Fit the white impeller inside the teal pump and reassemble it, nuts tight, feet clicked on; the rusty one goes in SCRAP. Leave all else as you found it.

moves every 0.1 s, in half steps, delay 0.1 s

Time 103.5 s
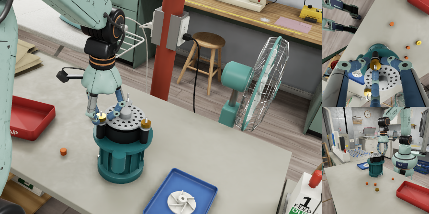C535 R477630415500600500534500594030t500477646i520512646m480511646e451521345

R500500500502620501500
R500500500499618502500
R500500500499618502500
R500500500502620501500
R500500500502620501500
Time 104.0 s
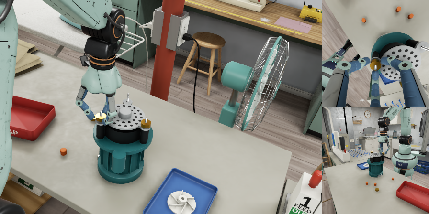C535 R477630415500600500599500513030t500477646i520512646m480511646e451521345

R500500500500618500500
R500500500499618502500
R500500500500618500500
R500500500500620500500
R500500500502620501500
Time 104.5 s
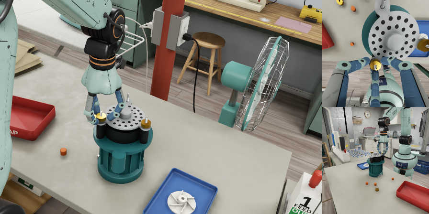C535 R477630415500600500546500411030t500477646i520512646m480511646e451521345

R500500500502610501500
R500500500500570500500
R500500500500526500500
hold
hold
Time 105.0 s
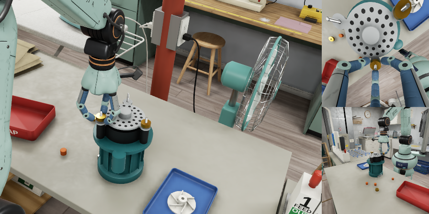C535 R477630415500600500483500401030t500477646i520512646m480511646e450521345

R500500500500496500500t500505500i496498500m503498500
R500500500500494500500
R500500500500492500500t500505500i496498500m503498500
R500500500500482500500t500499500i501500500m504498500
R500500500498442499500t500499500i501500500m501500500
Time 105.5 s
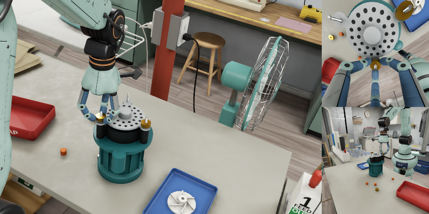C535 R477630415500600500487500401024t500481647i518511647m482510646e450521345

R500500500498402499500t500504498i495496498m504498498
R500500500500384500500t500509497i490494496m507496496
R500500500500382500500t500512495i487493494m511494494
R500498500500380500500t500510496i489492494m512495495
R500498500500380500500m512496495
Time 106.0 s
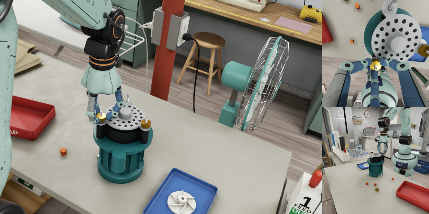C535 R477630415500600500573500431020t500482646i516510646m483508646e451521345

R501498498501380498500
R500498500501382498500
R502498501500380500500
R502498501498380499500
R500500500501380498500
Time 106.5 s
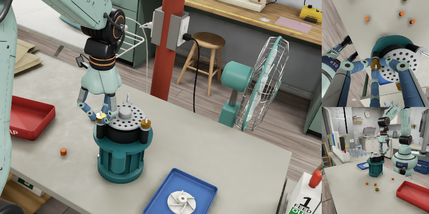C535 R477630414500600500593500536020t500482646i516510646m483508646e451521345

R499500502501380498500i490491494m512497494
R499498502500380500500
R499498502498380499500
R499498502499380497500
R499498502501380498500
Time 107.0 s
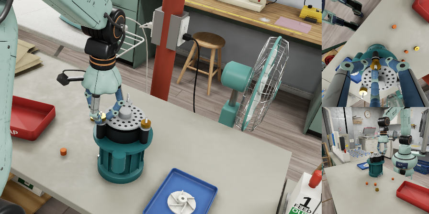C535 R477630414500600500520500598020t500482646i516510646m484508646e451521345

R499498502500380500500
R497498501500378500500
R497498501500380500500
R498498499501382498500
R498498499501380498500m512498495
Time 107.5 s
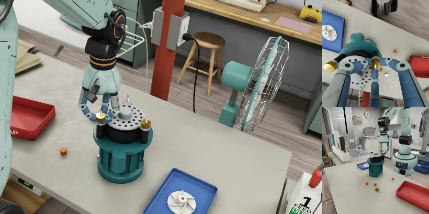C535 R477630415500600500414500552020t500482646i516509646m484508646e451521345

R498498499498380499500
R498498499498380499500
R498498499500380500500
R499498497501380498500
R499498497501390498500
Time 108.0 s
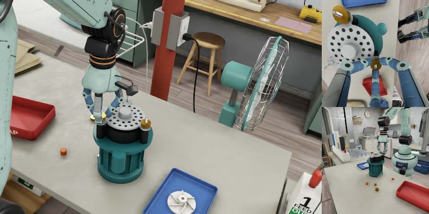C535 R477629415500600500416500446020t500482646i517509646m485509645e451521345

R500498500500430500500i488493494m510496496
R501498498500474500500
R501498498500496500500t500508497i490494495m508497497
Rt500506497i492495496m506498497
R500498500t500508496i490493495m508497496
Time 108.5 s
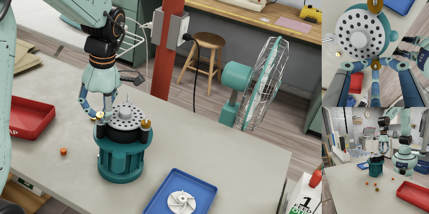C535 R477629415500600500446500416020t500482646i517509646m485509646e450521345

R500488500t500509496i489493494m510496495
R501476498t500508497i490493495m508497496
R501464498500504500500t500506498i491495496m506498498
R497460503500510500500
R482470521500528500500
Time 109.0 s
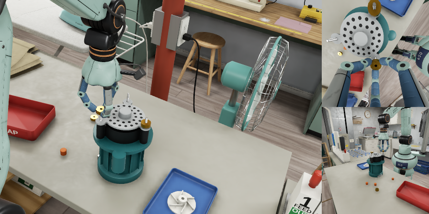C535 R477623415500600500444500417021t500482646i517509646m484509646e450520342

R466484543500548500500t500506497i492494496m507497497
R453494562499560502500
R446498570499566502500t500507497i490493495m509496496
R446500570500568500500t500508496i488492494m510495495
R446502570502570501500t500509496
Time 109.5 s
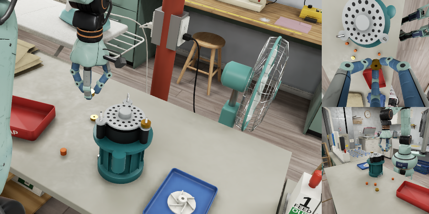C535 R466620429500600499412500453021t500482646i517509646m484509646e449522349

R450508565501570503500
R454516558501568503500
R465532545502570501500
R474548531502570501500
R485566518501570503500
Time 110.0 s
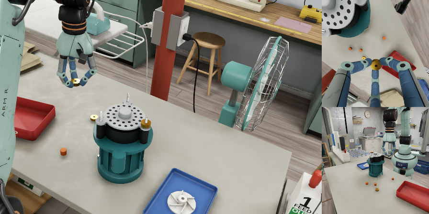C535 R455625444501600500401501516020t500483646i517509646m484509646e448529362

R492580510501568503500
R499588504500562500500
R500592500500554500500
R500602500502532501500
R500608500
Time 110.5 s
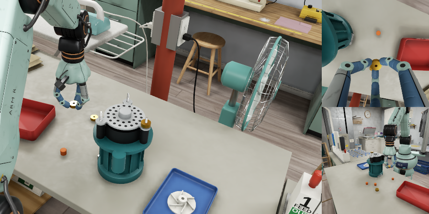C535 R453648446500600500425500566020t500483646i517509646m484509646e448536373

R500608500500502500500
R500604500
R500590500
R500570500
R500544500
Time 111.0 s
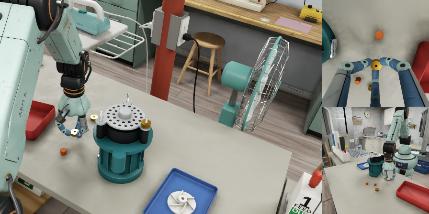C535 R453673446500600499427500568020t500483646i517509646m484509646e449548386

R500524500
R500508500t500505498i491494496m506498498
hold
hold
Rt500503499i495497498m503499499
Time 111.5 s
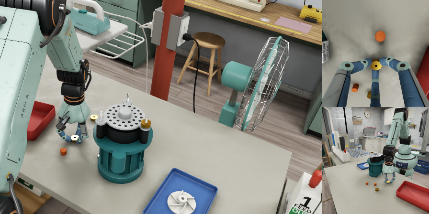C535 R453680446500600500427500568021t500482646i517510646m484509646e449552389

Rt500501500i500499500m501500500
Rt500498500i502501500m498501500
Rt500496500i504502500m497502500
Rt500492500i506503500m494504500
Rt500493500i504503500m495503500
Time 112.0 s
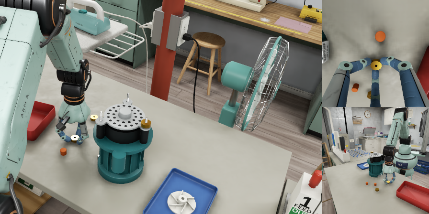C535 R453680446500600500427500568027t500479646i520511647m482511646e449552388

hold
Ri501501500
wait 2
R500494500500504500500
R500484500500512500500
R500466500500524500500
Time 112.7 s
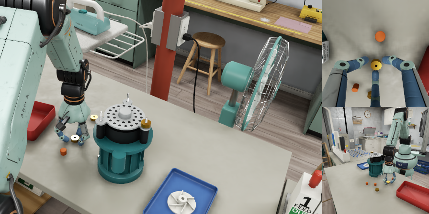C535 R453679446500600500427500569037t500473646i523514647m477513646e449551388

R500442500500540500500
R501424498500554500500
R501412498500562500500
R500410500499564502500
R500406500499566502500
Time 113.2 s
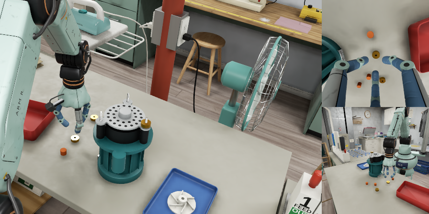C535 R453663446500600500460500592037t500473646i523514647m477513646e448543380

R500408500500566500500
R501408498500566500500
R505412498499568502500
R510418495499568502500
R518428490500568500500
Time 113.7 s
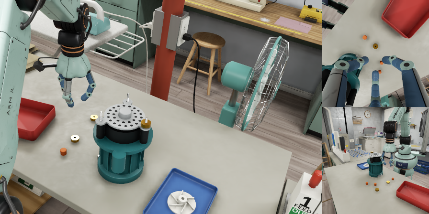C535 R454638446500600501521500598037t500473646i523514647m477513646e448533369

R527438484500566500500
R538450477499566502500
R548462472497566501500
R558474467498568499500
R566484462500566500500
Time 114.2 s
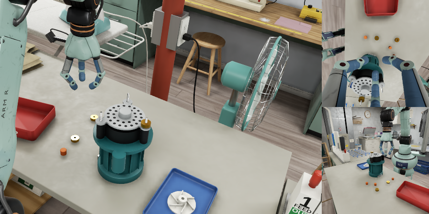C535 R462622441500600500575500566037t500473646i523514647m477513646e450528360

R573492455500566500500
R578498453500566500500
R580500454498566499500
R582500454498566499500
R580502452500566500500
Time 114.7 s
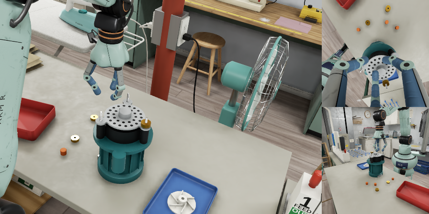C535 R482620429499600500600501510037t500473646i523514647m477513646e453524353

R580500452501566498500
R575500454499562497500
R570500459498558499500
R553504470500546500500
R529510485500530500500
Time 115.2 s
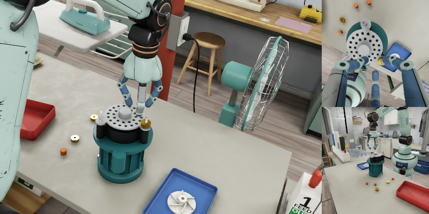C535 R503620416500600500587500451037t500473646i523514647m477513646e458523349

R511510493498516499500
R503506499499506497500
R500502500
hold
hold
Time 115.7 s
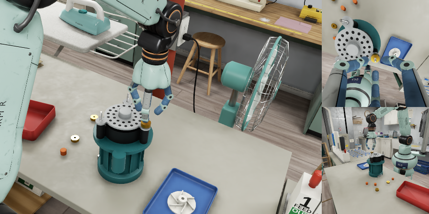C535 R507622414500600500579500439037t500473646i523514647m477513646e459524349

R500508500t500502499i497498499m503498499
R500518500t500506498i493496497m507496497
R500528500t500502499i498499499m502499499
R499532502t500504499i495497498m505497498
R500530500t500499501i501500501m499501501
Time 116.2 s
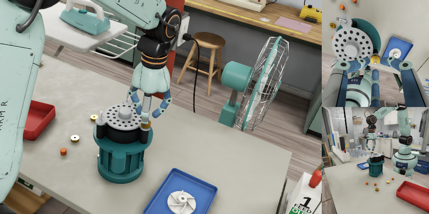C535 R507625413500600500579500439028t500477645i519511645m482511645e460524350

R500522500t500502499i496498499m503498499
R500512500t500498501i503502502m496502502
hold
Ri504502502
Rt500499501i502501501
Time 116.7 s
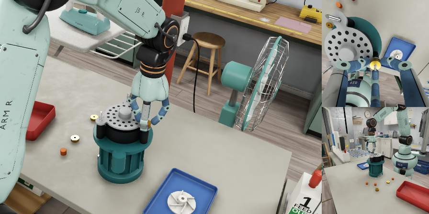C535 R507630413500600500579500439030t500477646i520511646m480511646e461525352

Rt500503500i496498500m503498500
R500500500500498500500t500504501i495497500
R500500500500496500500t500504500m504498500
R500500500500492500500t500505500i495497500m504498500
R500500500500480500500t500501500i499500500
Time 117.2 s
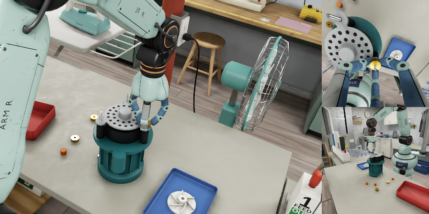C535 R507630413500600500580500440025t500479647i518510647m482510646e461525352

R500500500500442500500i498499499m500501500
R501500498500404500500t500505498i494496497m505498498
R500500500500386500500t500508497i490493495m509495496
R500500500498382499500t500510496i487491493m513493494
R500500500498380499500t500508496i490490494m509495495
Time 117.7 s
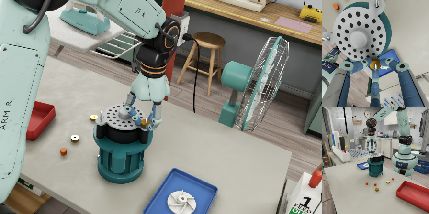C535 R507630413500600500600500510021t500481647i514511647m484509646e461525352

R498500499500382500500t500509496i490489494m510494495
R498498499500382500500i489489493m511494494
R498498499501380498500t500509496
R498500499499380497500i490489493
R499500497498380499500
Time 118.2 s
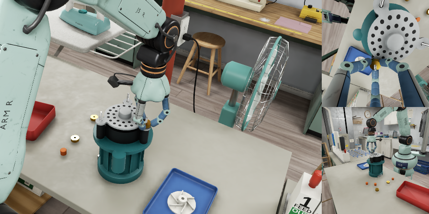C535 R507630414500600501536499593020t500482646i514511646m484509646e461525352

R501500498498380499500
R501498498500382500500
R499498497500382500500
R501500498498380499500i491488494
R501500498499380497500
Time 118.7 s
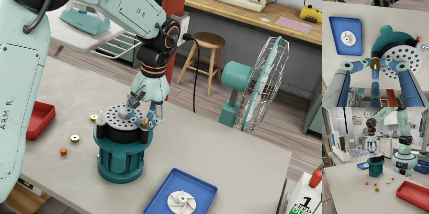C535 R506630414500600500432500573020t500482646i514511646m484509646e461525352

R501498498501380498500
R501500498500380500500
R501500498498380499500
R501500498499382497500
R501500498501390498500
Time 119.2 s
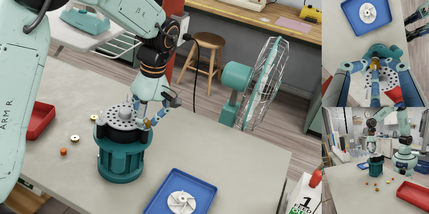C535 R506630414500600500402500481020t500481646i514510646m484509646e461525352

R503500499500430500500
R502500501500474500500
hold
Ri491488494m510494495
R502500501500504500500t500508497i492492496m507495497
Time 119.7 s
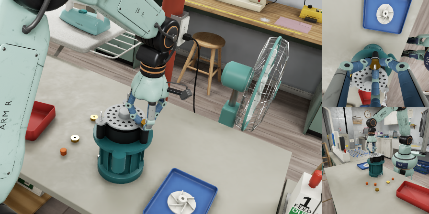C535 R506630413500600500425500434020t500481646i515510646m485509646e461525352

R502500501500514500500t500503499i498497499m503498499
R502500501500532500500t500499500i501501500m499500500
R500500500500566500500t500497500i503502500m497501500
R501500498500600500500t500497500
R500500500502616501500
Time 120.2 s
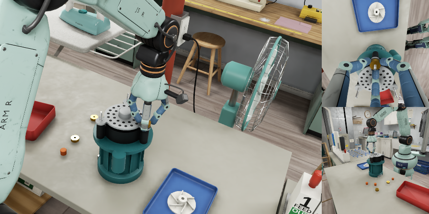C535 R506630414500600500410500456024t500479647i517511647m483511646e461525352

R500500500502618501500
R500500500499618502500i501500500
R500500500499618502500i501500500m499501500
R500500500502620501500i501500500
R500500500502620501500i501500500
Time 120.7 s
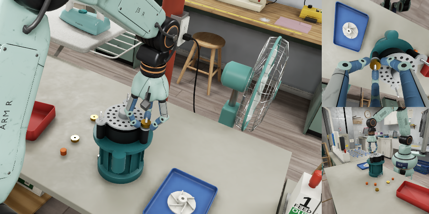C535 R506630413500600500427500568028t500477647i519512647m481511646e461525352

R500500500499620502500
R500500500499618502500
R500500500500620500500
R500500500502618501500
R500500500502618501500
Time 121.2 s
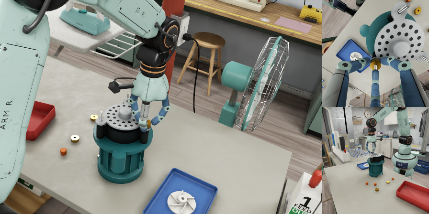C535 R506630413500600500529500596029t500477647i519512647m481511646e461525352

R500500500500618500500
R500500500500618500500
R500500500502620501500
R500500500502620501500
R500500500501618503500
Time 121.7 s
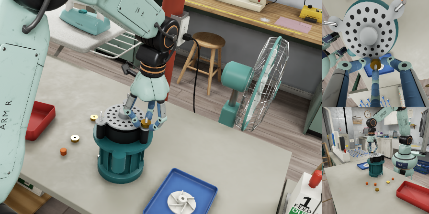C535 R506630413500600500596500528029t500477647i519512647m481511646e461525352

R500500500501618503500
R500500500500618500500
R500500500500620500500
R500500500500618500500
R500500500500618500500
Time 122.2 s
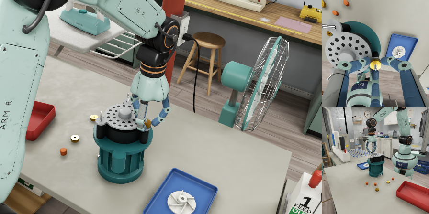C535 R506630413500600500568500427029t500477647i519512647m481511646e461525352

R500500500502618501500
R500500500502620501500
R500500500500610500500
R500500500500570500500
hold
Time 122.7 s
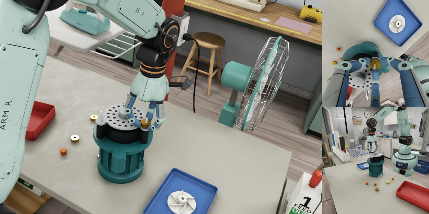C535 R506630413500600500461500408029t500477647i519512647m481511646e461525352

R500500500500504500500
hold
hold
R500500500500496500500t500505500i496497500m503498501
R500500500500494500500
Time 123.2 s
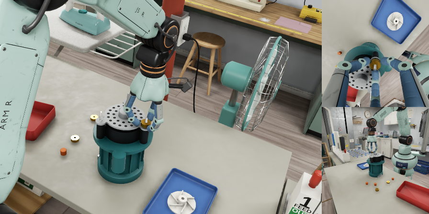C535 R506630413500600500457500410029t500478647i519512647m481511646e461525352

R500500500500492500500t500505500i496497500m504498500
R500500500500482500500t500500499m505497500
R500500500500442500500t500504498i497498498m504498498
R500500500500402500500t500508497i492495496m508496496
R500500500498384499500t500511496i488491493m513494493
